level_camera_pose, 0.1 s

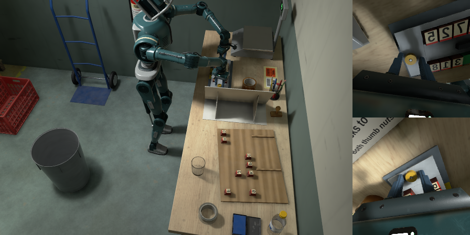R 271 1511 1586, 1 100 0, -89 1 46, 40. L 321 1512 1875, 0 100 -1, -63 -1 -78, 40. Base. Camera 1560, -2 76 65, 100 3 0
R568878646501600500411501546040 L580878719500600499437499422040 B500500500

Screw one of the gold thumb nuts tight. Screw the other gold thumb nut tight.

R567875646 L580875719500600499437499422040
